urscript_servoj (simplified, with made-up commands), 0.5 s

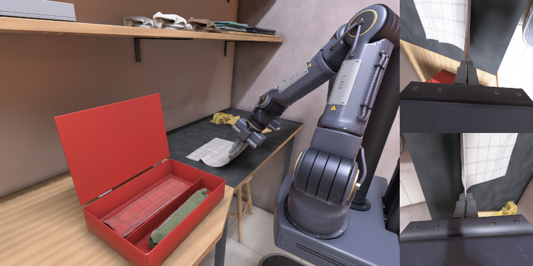R joints 35 11 57 140 -79 45 -12, 364 -201 91, 47 -15 -87, 88 8 47, 2. L joints 86 -45 122 125 -10 27 -44, 366 37 90, 47 18 -86, -88 11 -46, 2. Torso joints 441. Base. Camera 56 736 471, 51 -77 -38, -83 -56 2
right: servoj([0.6101, 0.1944, 0.9947, 2.4513, -1.3874, 0.7941, -0.2038])
right: rq_move(250)
left: servoj([1.4927, -0.7882, 2.1280, 2.1885, -0.1732, 0.4734, -0.7675])
left: rq_move(251)
set_torso([0.441])
set_base([0.000, 0.000, 0.0000])

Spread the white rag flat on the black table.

right: servoj([0.5891, 0.2220, 0.9899, 2.5254, -1.3965, 0.8143, -0.1247])
right: rq_move(245)
left: servoj([1.4939, -0.7823, 2.2086, 2.2468, -0.1913, 0.4688, -0.6756])
left: rq_move(255)
set_base([0.000, 0.000, 0.0001])
